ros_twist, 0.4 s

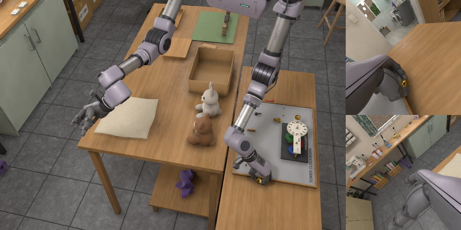R 774 -276 354, 87 -8 -49, -31 -86 -40, 96, tips 15 -12 123, 26 105 124, 5 106 125, -16 106 122, -40 102 103. L 419 347 16, 0 0 -100, 15 -99 0, 18, tips 14 -30 124, 22 -63 125, 5 -63 125, -11 -40 59, -27 -38 54. Base. Camera 1211 526 1305, -53 -41 -74, -56 83 -6

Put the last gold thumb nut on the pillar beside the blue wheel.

right_twist: {linear: {x: 0.000, y: 0.000, z: 0.000}, angular: {x: 0.00, y: 0.00, z: 0.00}}
right_gripper: {position: 0.096}
right_thumb: {thumb_x: 0.000, thumb_y: 0.000, thumb_z: 0.000}
right_index: {index_x: 0.000, index_y: 0.000, index_z: 0.000}
right_middle: {middle_x: 0.000, middle_y: 0.000, middle_z: 0.000}
right_ring: {ring_x: 0.000, ring_y: 0.000, ring_z: 0.000}
right_little: {little_x: 0.000, little_y: 0.000, little_z: 0.000}
left_twist: {linear: {x: 0.001, y: 0.000, z: 0.011}, angular: {x: 0.00, y: 0.00, z: 0.00}}
left_gripper: {position: 0.003}
left_thumb: {thumb_x: 0.000, thumb_y: 0.000, thumb_z: 0.000}
left_index: {index_x: 0.000, index_y: 0.000, index_z: 0.000}
left_middle: {middle_x: 0.000, middle_y: 0.000, middle_z: 0.000}
left_ring: {ring_x: 0.000, ring_y: -0.003, ring_z: -0.005}
left_little: {little_x: -0.001, little_y: -0.005, little_z: -0.008}
cmd_vel: {linear: {x: 0.000, y: 0.000}, angular: {z: 0.000}}
